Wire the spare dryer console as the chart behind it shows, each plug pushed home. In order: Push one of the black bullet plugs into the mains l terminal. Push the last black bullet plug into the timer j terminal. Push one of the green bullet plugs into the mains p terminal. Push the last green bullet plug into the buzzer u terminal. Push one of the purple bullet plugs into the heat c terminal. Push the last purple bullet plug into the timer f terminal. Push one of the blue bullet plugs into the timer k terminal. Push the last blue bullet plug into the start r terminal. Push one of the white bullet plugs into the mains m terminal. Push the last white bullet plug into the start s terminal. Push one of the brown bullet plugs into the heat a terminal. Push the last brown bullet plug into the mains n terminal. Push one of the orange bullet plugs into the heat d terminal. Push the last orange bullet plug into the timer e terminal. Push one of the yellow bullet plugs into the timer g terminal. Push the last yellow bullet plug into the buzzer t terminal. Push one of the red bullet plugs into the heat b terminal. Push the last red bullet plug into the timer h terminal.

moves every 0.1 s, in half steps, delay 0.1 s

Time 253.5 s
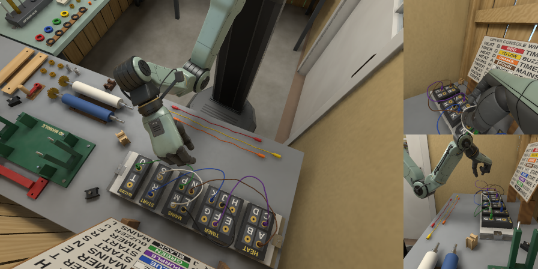C566 R499645300545589488518478404012t519534649i520578650m508553589r487548580e500663383

R541512516475474513500
R541510516476476513500
R541510516475476511500
R541510516475474511500
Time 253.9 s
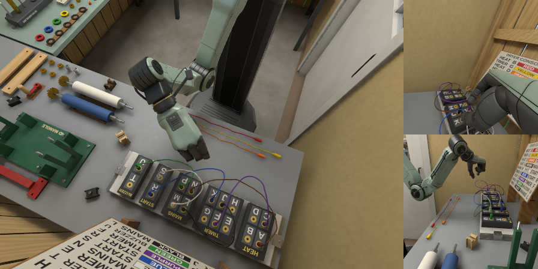C566 R508648303538590478538463415012t519534649i520578650m508553589r487548580e506669389

R541508516476474513500
R541506516476476513500
R540504518475476513500
R538502517475474513500
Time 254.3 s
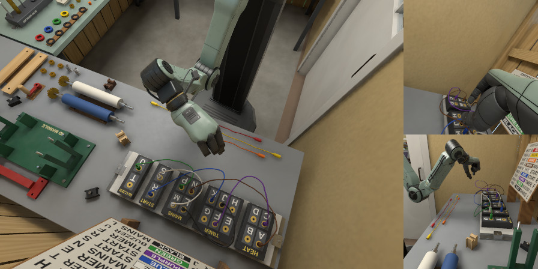C566 R517649306534588468558453433012t519534649i520578650m508553589r487548580e511672393

R539500515476474513500
R539500515477476512500
R540502518475476511500
R540502518475474513500
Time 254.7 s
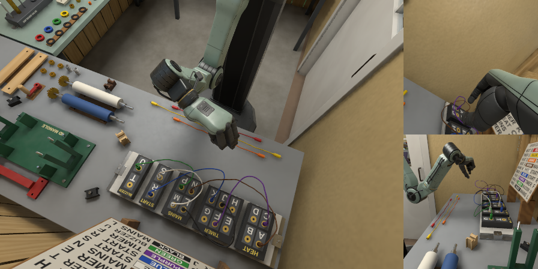C566 R526649310532584457573449455012t519534649i520578650m508553589r487548580e514675396

R539500515476474513500
R539502515476474513500
R539504515476476513500
R538504517475476513500
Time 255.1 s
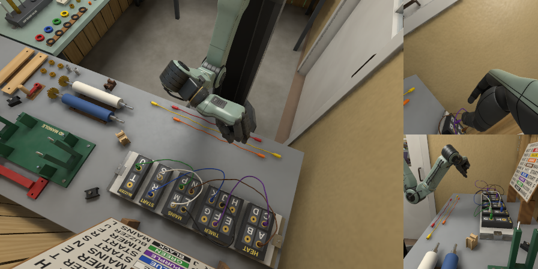C566 R535649313532579447585452480012t519534649i520578650m508553589r487548580e518676399

R538508517475474513500
R539522515476474513500
R539538515476476513500
R539558515476476513500
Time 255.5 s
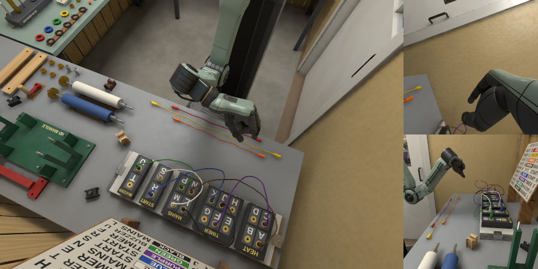C566 R544654316535571439591460506012t519534649i520578650m508553589r487548580e523679403

R538574517476474513500
R538582517475474513500
R536586516475476513500
R536590516476476513500
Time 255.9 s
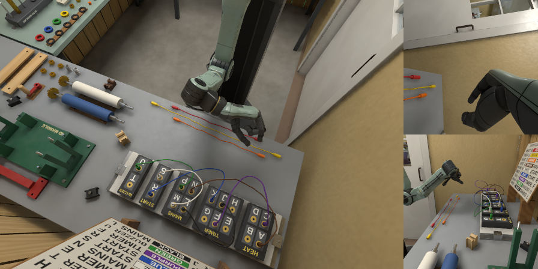C566 R553671320541562433591473531012t519534649i520578650m508553589r487548580e529682414

R537590515476474513500
R537588515476474513500
R535586514476476515500
R535578509479480512500
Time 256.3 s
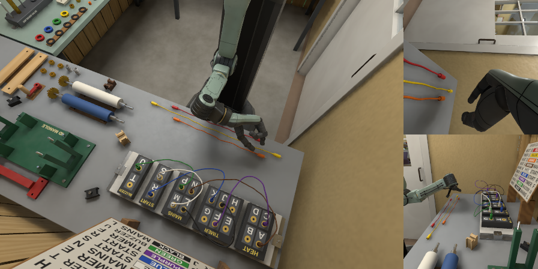C566 R561691323548554431585490551012t519534649i520578650m508553589r487548580e534684422

R531566503484484510500
R522544499490488507500
R513526495494494504500
R506510496
